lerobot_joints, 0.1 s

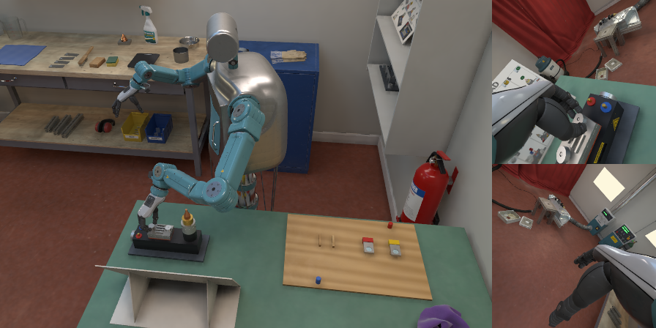R joints 29 47 -16 118 40 -90 30, 472 -315 249, 0 0 -100, 100 0 0, 96, tips 15 -12 123, 21 106 124, 4 106 125. L joints 51 54 -75 115 25 -90 102, 439 304 119, -1 1 -100, -76 -65 0, 19, tips 15 -28 124, 24 -61 126, 6 -62 126. Torso joints 450. Base. Camera 338 1417 1283, -19 -75 -64, -97 25 -1
{"right_j1.pos": 28.9, "right_j2.pos": 46.9, "right_j3.pos": -15.6, "right_j4.pos": 118.3, "right_j5.pos": 40.0, "right_j6.pos": -89.7, "right_j7.pos": 30.5, "right_grip.pos": 100, "right_thumb_x.pos": 15.0, "right_thumb_y.pos": -12.0, "right_thumb_z.pos": 123.1, "right_index_x.pos": 21.2, "right_index_y.pos": 105.6, "right_index_z.pos": 124.3, "right_middle_x.pos": 4.0, "right_middle_y.pos": 106.3, "right_middle_z.pos": 125.3, "left_j1.pos": 51.2, "left_j2.pos": 54.1, "left_j3.pos": -75.0, "left_j4.pos": 114.6, "left_j5.pos": 24.6, "left_j6.pos": -90.4, "left_j7.pos": 102.2, "left_grip.pos": 19, "left_thumb_x.pos": 15.3, "left_thumb_y.pos": -27.8, "left_thumb_z.pos": 124.3, "left_index_x.pos": 24.3, "left_index_y.pos": -61.1, "left_index_z.pos": 125.8, "left_middle_x.pos": 6.4, "left_middle_y.pos": -61.7, "left_middle_z.pos": 125.6, "t1.pos": 449.6, "forward.pos": 0.0, "left.pos": 0.0, "turn_left.pos": 0.0}

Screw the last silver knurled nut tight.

{"right_j1.pos": 28.9, "right_j2.pos": 46.9, "right_j3.pos": -15.6, "right_j4.pos": 118.2, "right_j5.pos": 40.0, "right_j6.pos": -89.7, "right_j7.pos": 30.4, "right_grip.pos": 100, "right_thumb_x.pos": 15.0, "right_thumb_y.pos": -12.0, "right_thumb_z.pos": 123.1, "right_index_x.pos": 21.2, "right_index_y.pos": 105.6, "right_index_z.pos": 124.3, "right_middle_x.pos": 4.0, "right_middle_y.pos": 106.3, "right_middle_z.pos": 125.3, "left_j1.pos": 53.2, "left_j2.pos": 63.0, "left_j3.pos": -79.4, "left_j4.pos": 117.4, "left_j5.pos": 25.0, "left_j6.pos": -68.3, "left_j7.pos": 83.6, "left_grip.pos": 1, "left_thumb_x.pos": 16.9, "left_thumb_y.pos": -48.7, "left_thumb_z.pos": 118.8, "left_index_x.pos": 22.7, "left_index_y.pos": -55.3, "left_index_z.pos": 123.3, "left_middle_x.pos": 5.9, "left_middle_y.pos": -54.7, "left_middle_z.pos": 122.1, "t1.pos": 449.8, "forward.pos": 0.1, "left.pos": -0.1, "turn_left.pos": 0.0}
